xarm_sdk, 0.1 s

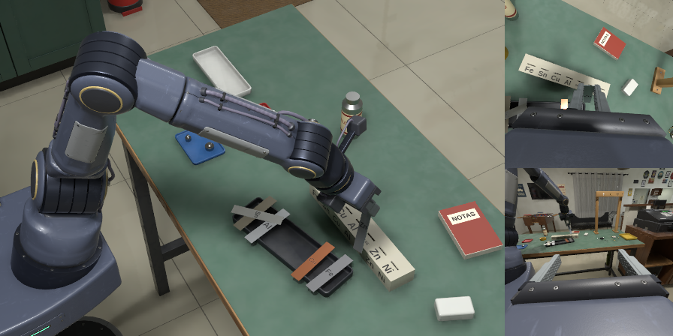R 428 -94 1067, 15 99 -7, 99 -15 7, 110. L 337 629 997, 3 52 -85, 96 23 17, 19. Camera 1042 75 2049, -61 30 -73, 48 88 -4
right.set_servo_cartesian([427.9, -94.3, 1066.6, 136.2, -84.4, 125.3])
right.set_gripper_position(850)
left.set_servo_cartesian([336.7, 629.3, 997.1, 168.6, -29.4, 109.1])
left.set_gripper_position(145)

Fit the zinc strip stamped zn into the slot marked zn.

right.set_servo_cartesian([427.7, -94.3, 1066.6, 135.6, -84.4, 125.9])
left.set_servo_cartesian([346.7, 634.6, 998.6, 170.6, -38.4, 103.9])
left.set_gripper_position(0)
